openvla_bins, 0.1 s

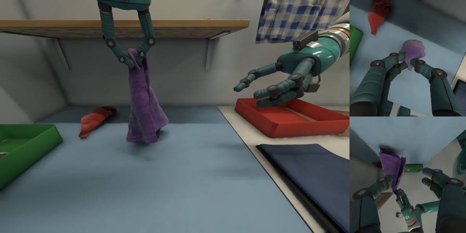R 170 -56 260, -83 52 21, 8 48 -87, 59, tips 0 -39 145, 12 38 147, -12 38 147. L -98 -134 266, -15 61 78, 94 -17 31, 1, tips 0 12 146, 12 -8 146, -12 -5 148. Base. Head 0 29. Camera 289, 0 -88 -48

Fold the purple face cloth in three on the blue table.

127 129 128 128 128 131 121 128 128 128 128 128 128 128 128 128 129 122 122 126 124 125 0 128 128 128 128 128 128 128 128 128 128 128 128 128 128
